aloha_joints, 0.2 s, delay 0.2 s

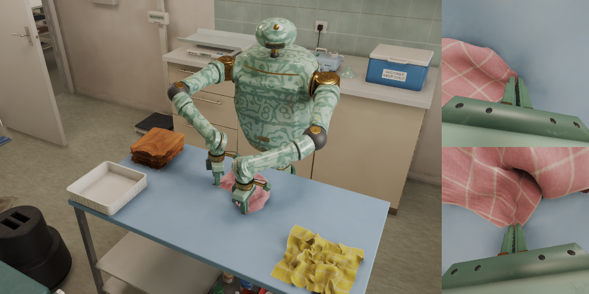R joints 97 17 -113 90 -113 79 -77, 479 -66 14, -2 0 -100, 80 61 -2, 2. L joints 82 15 -86 58 -132 99 105, 585 115 13, -4 -1 -100, 100 2 -4, 5. Torso joints 300. Base. Camera 1613 611 1001, -74 -43 -52, -49 87 -2
[1.434, 0.259, -1.507, 1.021, -2.304, 1.735, 1.827, 0.05, 1.695, 0.302, -1.977, 1.571, -1.974, 1.377, -1.337, 0.02, 0.300, 0.000, 0.000, 0.000]

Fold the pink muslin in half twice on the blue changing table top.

[1.431, 0.257, -1.512, 1.014, -2.300, 1.741, 1.821, 0.02, 1.690, 0.300, -1.979, 1.566, -1.977, 1.373, -1.335, 0.01, 0.299, 0.000, 0.000, 0.000]
